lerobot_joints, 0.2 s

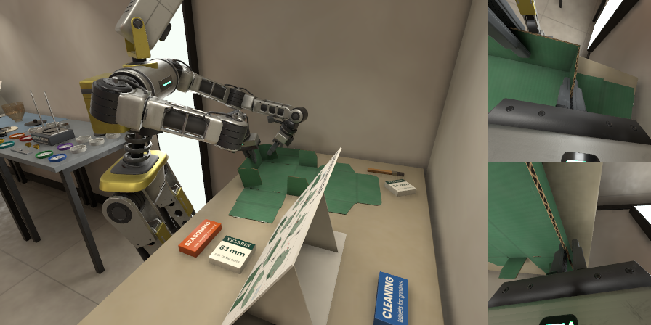R joints 68 -9 -100 85 51 -70 25, 359 176 48, 26 25 -93, -94 27 -19, 11. L joints 59 27 -66 60 70 -116 14, 435 250 52, -54 15 -83, 28 96 0, 2. Torso joints 428. Base. Camera 420 -877 548, -8 90 -43, 100 7 -4
{"right_j1.pos": 68.3, "right_j2.pos": -8.6, "right_j3.pos": -100.1, "right_j4.pos": 84.6, "right_j5.pos": 51.2, "right_j6.pos": -69.9, "right_j7.pos": 25.4, "right_grip.pos": 10, "left_j1.pos": 59.0, "left_j2.pos": 26.8, "left_j3.pos": -66.1, "left_j4.pos": 59.5, "left_j5.pos": 70.0, "left_j6.pos": -116.5, "left_j7.pos": 14.0, "left_grip.pos": 2, "t1.pos": 427.6, "forward.pos": 0.0, "left.pos": 0.0, "turn_left.pos": 0.0}

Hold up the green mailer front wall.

{"right_j1.pos": 68.3, "right_j2.pos": -8.7, "right_j3.pos": -100.0, "right_j4.pos": 84.3, "right_j5.pos": 51.4, "right_j6.pos": -69.7, "right_j7.pos": 25.2, "right_grip.pos": 0, "left_j1.pos": 57.6, "left_j2.pos": 27.5, "left_j3.pos": -66.4, "left_j4.pos": 60.2, "left_j5.pos": 69.6, "left_j6.pos": -115.1, "left_j7.pos": 14.2, "left_grip.pos": 0, "t1.pos": 426.4, "forward.pos": 0.0, "left.pos": 0.0, "turn_left.pos": 0.0}
